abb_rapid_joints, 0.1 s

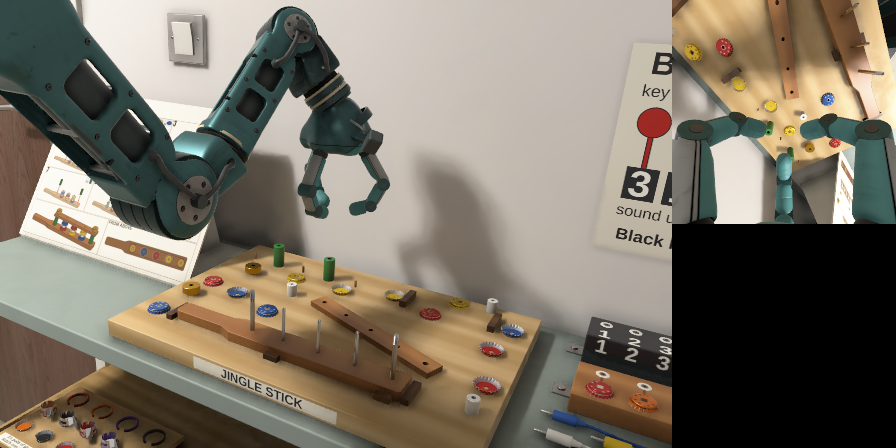R joints 2 34 101 -35 -108 -140, 543 -74 160, 0 0 -100, -49 87 0, 42, tips 0 -30 137, 25 14 136, -25 14 136. Torso joints 683. Base. Camera -133 -460 414, 82 46 -33, 50 -86 5
MoveAbsJ [1.7,33.5,100.8,-35.3,-107.5,-140.1], vmax, fine, tool0;
g_MoveTo 41.7;
Set_thumb [0.0,-30.5,136.6];
Set_index [24.7,14.3,135.7];
Set_middle [-24.6,14.2,135.7];
Set_torso [683.4];
Set_base [0.0,0.0,0.0];

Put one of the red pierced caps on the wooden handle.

MoveAbsJ [5.8,33.9,93.2,-35.6,-103.0,-133.9], vmax, fine, tool0;
g_MoveTo 40.5;
Set_thumb [0.0,-28.5,136.6];
Set_index [24.7,14.3,136.7];
Set_middle [-24.6,14.2,136.7];
Set_base [-0.1,0.0,0.0];
